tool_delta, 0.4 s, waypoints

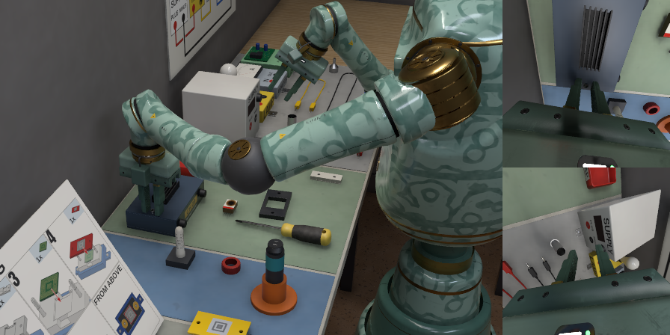R 74 756 1578, -48 87 14, -83 -50 26, 35. L -193 845 1220, 0 100 0, 92 0 -39, 19. Base. Camera 900, 0 52 85, 100 -1 0

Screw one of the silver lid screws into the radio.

R500500500501500500500 L500499499500500387500 B500500500
